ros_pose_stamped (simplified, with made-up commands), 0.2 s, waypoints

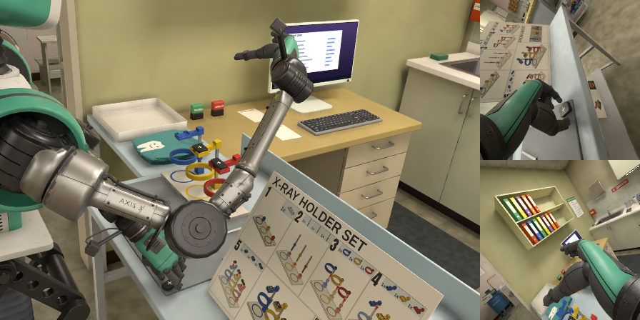R 559 -81 1354, -13 98 -16, 94 18 28, 96, tips 15 -12 123, 21 106 124, 4 106 125, -13 107 122, -28 104 102. L 304 -167 845, 34 10 -93, -33 94 -2, 22, tips 15 -21 124, 16 -73 125, 6 -43 74, -10 -40 66, -22 -39 60. Base. Camera -86 -959 1614, 52 73 -45, 84 -54 8
right_pose: {position: {x: 0.5593, y: -0.0813, z: 1.3536}, orientation: {x: -0.412, y: -0.640, z: -0.492, w: 0.422}}
right_gripper: {position: 0.0960}
right_thumb: {thumb_x: 0.0150, thumb_y: -0.0120, thumb_z: 0.1231}
right_index: {index_x: 0.0211, index_y: 0.1056, index_z: 0.1242}
right_middle: {middle_x: 0.0040, middle_y: 0.1063, middle_z: 0.1253}
right_ring: {ring_x: -0.0125, ring_y: 0.1067, ring_z: 0.1216}
right_little: {little_x: -0.0281, little_y: 0.1044, little_z: 0.1022}
left_pose: {position: {x: 0.3036, y: -0.1675, z: 0.8451}, orientation: {x: -0.168, y: 0.969, z: 0.022, w: 0.181}}
left_gripper: {position: 0.0224}
left_thumb: {thumb_x: 0.0151, thumb_y: -0.0208, thumb_z: 0.1241}
left_index: {index_x: 0.0155, index_y: -0.0729, index_z: 0.1252}
left_middle: {middle_x: 0.0061, middle_y: -0.0434, middle_z: 0.0739}
left_ring: {ring_x: -0.0100, ring_y: -0.0403, ring_z: 0.0658}
left_little: {little_x: -0.0216, little_y: -0.0393, little_z: 0.0598}
base: {forward: 0.0000, left: 0.0000, turn_left: 0.000}

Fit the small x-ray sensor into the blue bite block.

right_pose: {position: {x: 0.5592, y: -0.0805, z: 1.3541}, orientation: {x: -0.413, y: -0.640, z: -0.493, w: 0.421}}
left_pose: {position: {x: 0.3036, y: -0.1670, z: 0.8415}, orientation: {x: -0.169, y: 0.969, z: 0.022, w: 0.180}}
left_gripper: {position: 0.0160}
left_thumb: {thumb_x: 0.0146, thumb_y: -0.0258, thumb_z: 0.1241}
left_index: {index_x: 0.0145, index_y: -0.0691, index_z: 0.1251}
left_middle: {middle_x: 0.0058, middle_y: -0.0436, middle_z: 0.0738}
left_ring: {ring_x: -0.0101, ring_y: -0.0407, ring_z: 0.0658}
left_little: {little_x: -0.0209, little_y: -0.0392, little_z: 0.0594}
base: {forward: 0.0001, left: 0.0000, turn_left: 0.001}
